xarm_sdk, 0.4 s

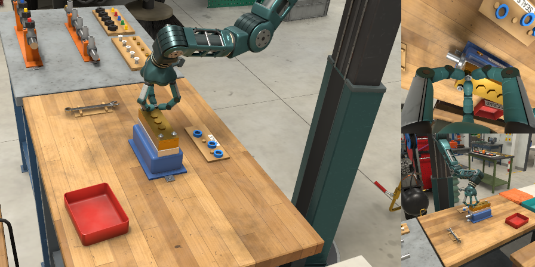R 529 167 116, 5 2 -100, -28 96 0, 16, tips 0 -16 136, 14 8 137, -14 8 137. Base. Camera 582 1321 807, -14 -82 -55, -99 10 9
arm.set_servo_cartesian([528.6, 167.5, 115.6, 179.9, 3.2, -163.6])
arm.set_gripper_position(92)
arm.move_thumb(0.0, -16.2, 136.4)
arm.move_index(14.1, 8.1, 136.6)
arm.move_middle(-14.2, 8.2, 136.6)
base.move(0.0, 0.0, 0.0)

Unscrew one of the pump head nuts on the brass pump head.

arm.set_servo_cartesian([529.3, 166.2, 116.9, 178.6, 2.8, -186.4])
arm.move_thumb(0.0, -16.8, 136.3)
arm.move_index(14.2, 8.2, 136.5)
arm.move_middle(-14.1, 8.1, 136.6)
base.move(-0.2, 0.0, 0.0)
